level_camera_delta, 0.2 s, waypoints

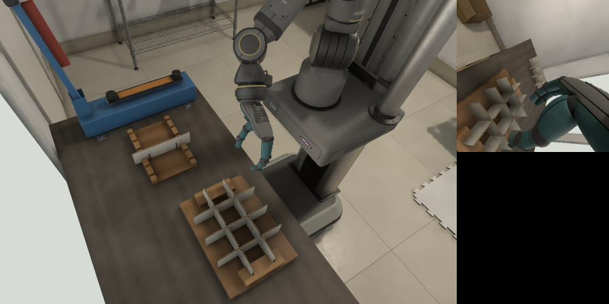R 66 520 378, -30 92 -26, 51 -7 -86, 60, tips 13 3 105, 17 75 105, 4 75 105. Base. Camera 1503, 4 80 59, 100 -5 0

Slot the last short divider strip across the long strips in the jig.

done
